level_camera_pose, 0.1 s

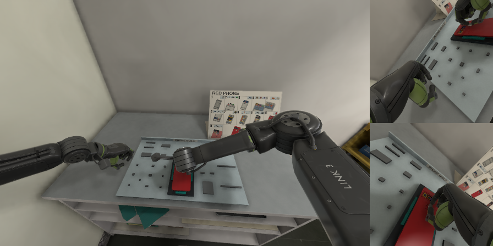R -7 517 339, -1 100 0, 8 0 100, 1, tips 17 34 106, 18 57 108, 6 44 69, -10 41 61, -22 40 55. L -268 488 332, 0 100 0, -49 1 -87, 5, tips 17 -32 107, 18 -61 108, 6 -43 75, -10 -40 67, -21 -39 60. Base. Camera 559, 0 61 79, 100 0 0
R498629335499600500508500600001t500500500i500500500m500500500r500500500l500500500 L433622333500600500451501413005t500500500i500500500m500500500r500500500l500500500 B500500500

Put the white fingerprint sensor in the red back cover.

R499631335500600500509500600000t500503499i500497499l500500501
